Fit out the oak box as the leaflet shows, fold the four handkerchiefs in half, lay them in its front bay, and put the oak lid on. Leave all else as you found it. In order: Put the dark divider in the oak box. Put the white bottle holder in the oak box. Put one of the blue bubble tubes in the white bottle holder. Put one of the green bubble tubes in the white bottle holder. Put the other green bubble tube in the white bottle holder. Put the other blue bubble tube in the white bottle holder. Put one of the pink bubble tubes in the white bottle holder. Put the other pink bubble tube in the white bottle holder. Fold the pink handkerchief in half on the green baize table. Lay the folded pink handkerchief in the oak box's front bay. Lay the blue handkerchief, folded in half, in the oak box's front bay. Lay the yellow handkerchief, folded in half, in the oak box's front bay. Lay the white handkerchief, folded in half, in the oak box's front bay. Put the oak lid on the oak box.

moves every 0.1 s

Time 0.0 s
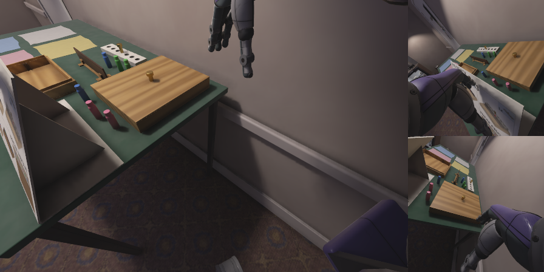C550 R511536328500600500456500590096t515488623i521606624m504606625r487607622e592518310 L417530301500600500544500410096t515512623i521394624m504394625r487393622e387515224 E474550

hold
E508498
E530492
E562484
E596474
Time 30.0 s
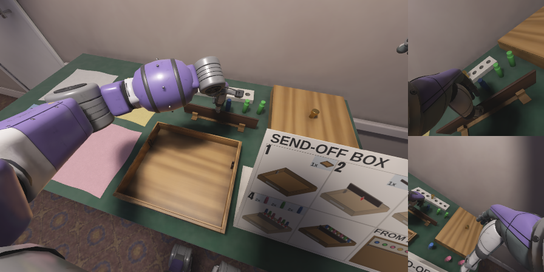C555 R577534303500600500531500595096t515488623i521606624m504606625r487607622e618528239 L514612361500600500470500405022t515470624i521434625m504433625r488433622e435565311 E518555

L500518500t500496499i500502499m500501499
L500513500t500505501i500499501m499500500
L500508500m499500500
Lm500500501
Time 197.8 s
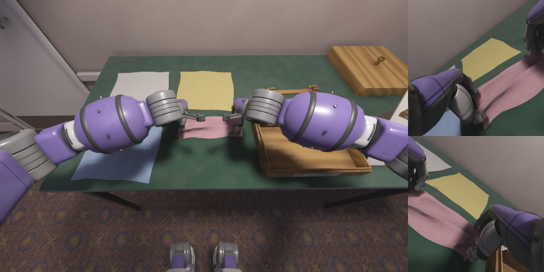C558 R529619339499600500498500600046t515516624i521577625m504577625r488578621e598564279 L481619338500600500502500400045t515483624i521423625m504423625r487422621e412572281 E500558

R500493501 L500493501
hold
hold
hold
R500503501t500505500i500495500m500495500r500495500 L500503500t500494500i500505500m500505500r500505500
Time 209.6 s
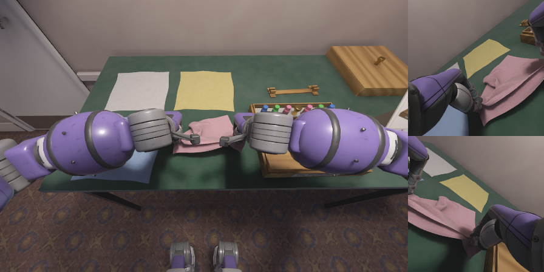C558 R527614316500600500500500600000t514538625i521550625m504550625r487547622e601564275 L479614317500600500501500400000t515463625i522451625m504450625r487453622e405573274 E500558

R500512473e503503494 L500512473e496506490
R499510475e502484509 L500511475e497507490
R498509477e496462528 L500510477e498507490
R499509480e489450539 L500509480e499507491
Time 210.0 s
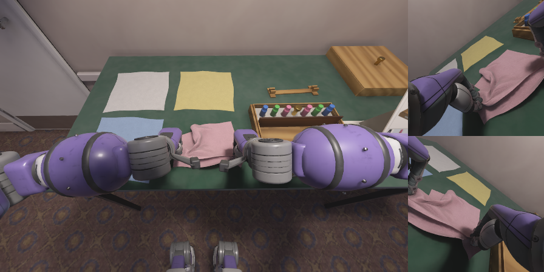C558 R526619305500600501499499600000t514538625i521550625m504550625r487547622e601559279 L479619306500600500501500400000t515463625i522451625m504450625r487453622e404575270 E500558

R501508484e479449540 L500508484e499506493
R501509489499500500500e473454537 L501509488
R502511495e470462530 L500510494
R502511501e473472522 L500511500
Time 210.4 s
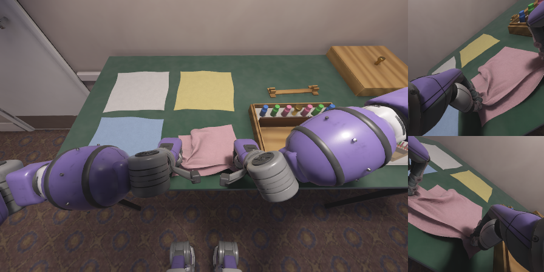C558 R526622301499600501499499600000t514538625i521550625m504550625r487547622e591540294 L479621301500600500501500400000t515463625i522451625m504450625r487453622e404577268 E500558

R502509504e478480515 L500510503
R501508505e482488510 L500508505
R500507506e487492507 L500507506
R500507505e484493507 L500507506
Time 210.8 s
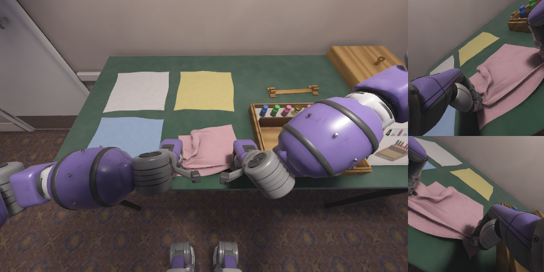C558 R527626303500600500499500600000t514538625i521550625m504550625r487547622e584534298 L479626303500600500501500400000t515463625i522451625m504450625r487453622e404578267 E500558

R500507503e481490509 L500507504
R500506502500500499500e482492508 L500506502
R500506500e489498505 L500506500
R500505500 L500505500
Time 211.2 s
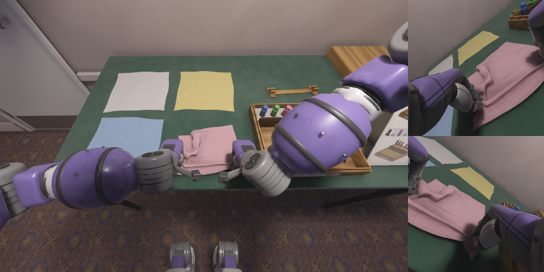C558 R527629304500600500499500600000t514538625i521550625m504550625r487547622e578531301 L479628304500600500501500400000t515463625i522451625m504450625r487453622e404578267 E500558

hold
hold
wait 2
R500502499t504529487m501493496 L499502499t504470486i497517492
R500502497t503516493i500496498m501502498r499509501 L499502497t502483493i499504498m500497499r499491501
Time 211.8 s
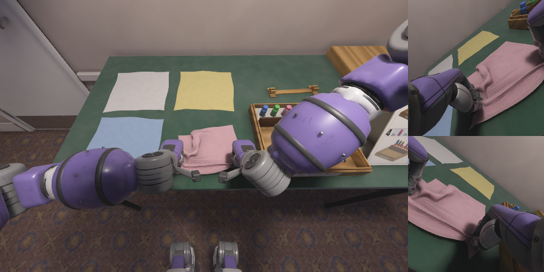C558 R527628304500600500499500600000t514538625i521550625m504550625r487547622e577530302 L479629304500600500501500400000t515462625i522451625m504450625r487452622e404578267 E500558

R500502496t501492499i501517502m500514500r499523502 L499502496t500507499i500484502m500485501r499476502
R499502496t501476500i500526500m500525501r500530500 L500502496t500524500i500475501m500473501r500474501
R499502496t501472501i500525499m500520500 L500502497t500528501i499472499m500476501r500478499
R499502497t500481500i499523498m500515500r501511498 L499502497t500519500i498473498m500484499r502489498
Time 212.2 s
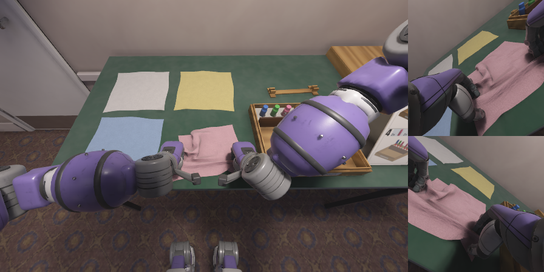C558 R527629302501600500500500600040t515518624i521573625m504573625r487577622e577531302 L479629302500600500501500400042t515483625i521428625m504425625r486424623e404579266 E500558

R500501498499501500500t500492500i500518498m500511500r500504499 L499502498i498479497m500490499r501494499
R500501497t500495500i500510499m500509500r500502500 L500501497t500501500i499487498m500492500
R500501497i500500501m500508500 L500501496i500499500
R499500497t500500501i500495501 L500501496i501506502m499497501
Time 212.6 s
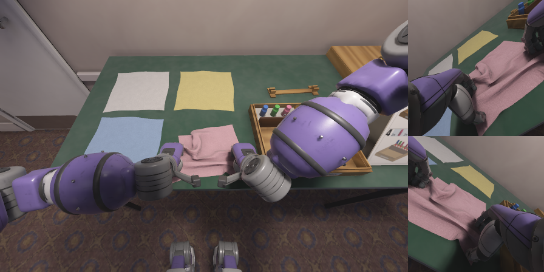C558 R527629301501600500500500600055t515513624i521584625m504582624r487580622e577532302 L479629301500600500501500400054t515484624i520414624m504417625r487421622e404579266 E500558

R499500497t500503500i500498501m500503501r500498500 L500501496t500498500i501504502m500497500r500501500
R499501497t500508500i500498501m500498501r500497500 L500501496t500494499i501503501m500501500
R500501498t501513498i500496500m500495500 L500502496t501489499i500504500m500504500
R500501498t501516498i500492500m500493500 L500501497t501487498i500506500m500506500
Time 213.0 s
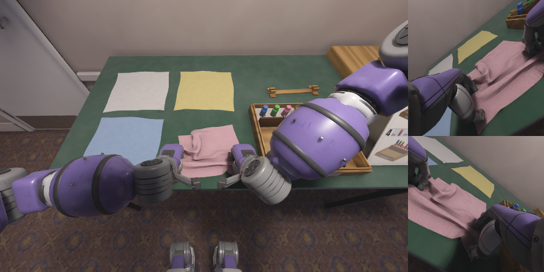C558 R526629300501600500500500600042t516523624i521579625m504581625r487577622e577532302 L479629300500600500501500400044t516477624i521419625m504416625r487421622e404580265 E500558

Rt501510498m500493499r500498500 L500501497t500492499r500501500
Rt500503500m500494500r500496500 Lt500497500i500504500m500505500r500503500
Rm500495500r500495500 Lt499514502i500500501m500502501r500499500
Rt499487502i500501500m500501501r500502500
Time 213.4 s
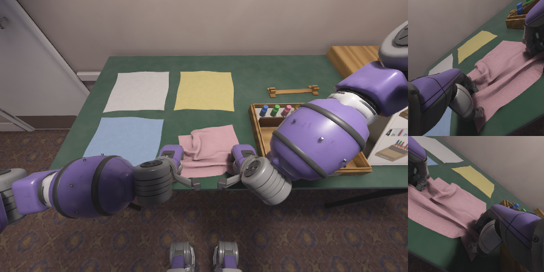C558 R526629300501600500500500600032t516528623i521576625m504574625r487573622e577533302 L479629299500600500501500400042t515478624i521421626m504421625r487422622e404580265 E500558

Rt499486501i501504500m500505500r500506500
Rm500505500 Lt500505500
R500501501500500499500t500493500i501504500m500505500
Rt500497500 Li501499500
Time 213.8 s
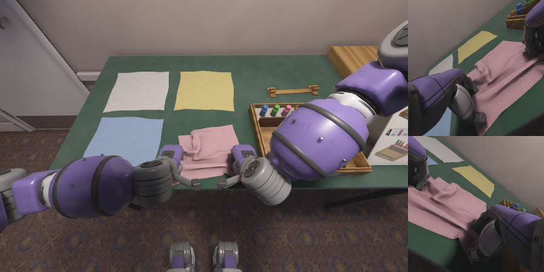C558 R526629300501600500500500600049t515515624i521579625m504579625r487579622e577533302 L479629299500600500501500400050t515486625i521421626m504421626r487421622e404580265 E500558

Ri500503500 L499502500i501499499m500501500
Ri500503500m500502501 L496502500
L494502500
L492502500
